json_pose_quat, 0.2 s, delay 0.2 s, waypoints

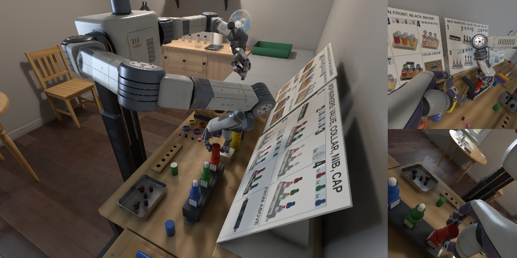R 520 -155 146, 0 -4 -100, -99 -17 1, 26, tips 15 25 124, 24 67 126, 7 67 125, -10 41 65, -22 39 59. L 456 154 284, -26 -72 -64, -94 34 0, 0, tips 33 -78 95, 28 -110 121, 5 -40 64, -9 -38 59, -22 -37 55. Base. Camera 684 -635 601, -37 71 -60, 89 46 -1
{"right": {"position": [0.520, -0.155, 0.146], "rotation": [0.014, 0.765, -0.644, 0.011], "gripper": 0.026, "thumb": [0.015, 0.025, 0.124], "index": [0.024, 0.067, 0.126], "middle": [0.007, 0.067, 0.125], "ring": [-0.010, 0.041, 0.065], "little": [-0.022, 0.039, 0.059]}, "left": {"position": [0.456, 0.154, 0.284], "rotation": [0.346, 0.519, -0.743, 0.243], "gripper": 0.000, "thumb": [0.033, -0.078, 0.095], "index": [0.028, -0.110, 0.121], "middle": [0.005, -0.040, 0.064], "ring": [-0.009, -0.038, 0.059], "little": [-0.022, -0.037, 0.055]}, "base": [0.000, 0.000, 0.000]}

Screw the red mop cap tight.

{"right": {"position": [0.520, -0.156, 0.146], "rotation": [0.015, 0.793, -0.609, 0.019], "gripper": 0.023, "thumb": [0.015, 0.024, 0.124], "index": [0.024, 0.065, 0.125], "middle": [0.007, 0.059, 0.125], "little": [-0.021, 0.039, 0.060]}, "left": {"rotation": [0.340, 0.524, -0.741, 0.245], "index": [0.028, -0.112, 0.121], "middle": [0.005, -0.041, 0.064], "ring": [-0.010, -0.038, 0.058], "little": [-0.022, -0.037, 0.054]}, "base": [0.000, 0.001, 0.000]}
